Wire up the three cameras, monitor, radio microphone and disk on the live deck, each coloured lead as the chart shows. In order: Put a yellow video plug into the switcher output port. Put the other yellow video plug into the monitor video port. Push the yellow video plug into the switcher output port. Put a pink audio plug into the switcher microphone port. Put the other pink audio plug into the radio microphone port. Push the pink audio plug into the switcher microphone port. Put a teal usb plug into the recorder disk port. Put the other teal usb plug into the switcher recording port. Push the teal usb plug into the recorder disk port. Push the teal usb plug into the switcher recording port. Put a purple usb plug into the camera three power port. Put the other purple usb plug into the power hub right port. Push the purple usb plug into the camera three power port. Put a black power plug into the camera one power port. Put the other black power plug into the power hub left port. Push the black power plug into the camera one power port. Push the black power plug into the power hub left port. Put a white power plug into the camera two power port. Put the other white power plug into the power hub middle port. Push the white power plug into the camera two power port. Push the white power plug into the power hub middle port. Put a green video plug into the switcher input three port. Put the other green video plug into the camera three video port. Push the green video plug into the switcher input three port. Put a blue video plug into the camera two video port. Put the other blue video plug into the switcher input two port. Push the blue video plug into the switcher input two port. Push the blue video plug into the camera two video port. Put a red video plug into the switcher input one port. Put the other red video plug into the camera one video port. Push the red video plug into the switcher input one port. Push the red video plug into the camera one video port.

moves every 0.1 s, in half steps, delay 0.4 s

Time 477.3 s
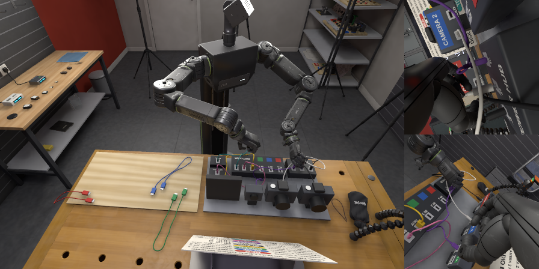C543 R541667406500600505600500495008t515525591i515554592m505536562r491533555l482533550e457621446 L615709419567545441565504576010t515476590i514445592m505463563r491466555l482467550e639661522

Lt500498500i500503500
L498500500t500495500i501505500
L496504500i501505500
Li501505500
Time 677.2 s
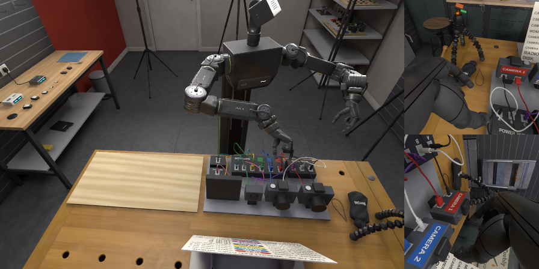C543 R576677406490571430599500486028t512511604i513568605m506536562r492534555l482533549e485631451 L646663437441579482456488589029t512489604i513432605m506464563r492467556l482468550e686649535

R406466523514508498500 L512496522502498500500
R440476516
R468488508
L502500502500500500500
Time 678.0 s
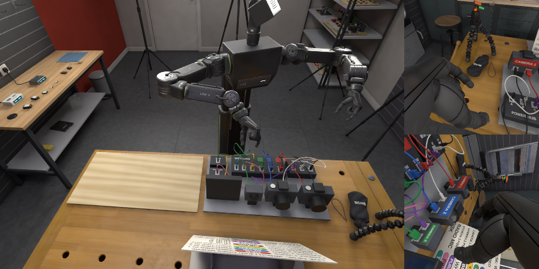C543 R544665413487580442597500477029t512511604i513568605m506536562r492534555l482533549e457624469 L656662452442579479451488587029t512489604i513432605m506464563r492467556l482468550e690638554

hold
hold
hold
L498498502
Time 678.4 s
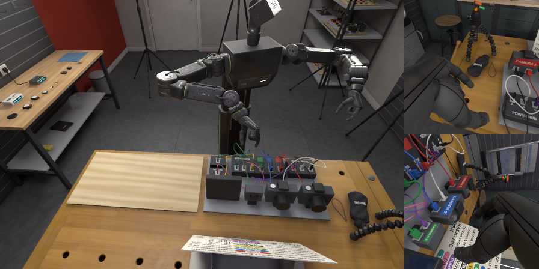C543 R543665413486581443597500477029t512511604i513568605m506536562r492534555l482533549e457624469 L656662452442579479451488587029t512489604i513432605m506464563r492467556l482468550e690637555

hold
hold
hold
hold
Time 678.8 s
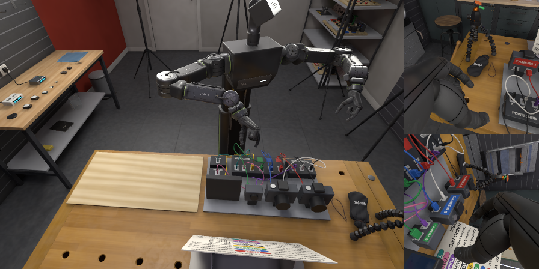C543 R543665413486581443597500477029t512511604i513568605m506536562r492534555l482533549e457624469 L656662452442579479451488587029t512489604i513432605m506464563r492467556l482468550e690637555

hold
hold
hold
hold
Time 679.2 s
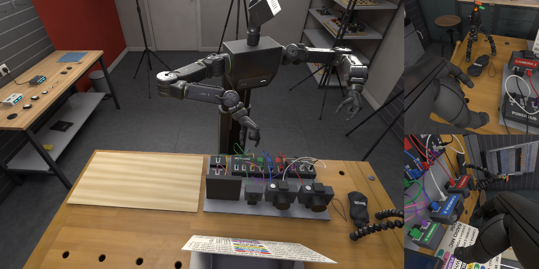C543 R543665413486581443597500477029t512511604i513568605m506536562r492534555l482533549e457624469 L656662452442579479451488587029t512489604i513432605m506464563r492467556l482468550e690637555

done
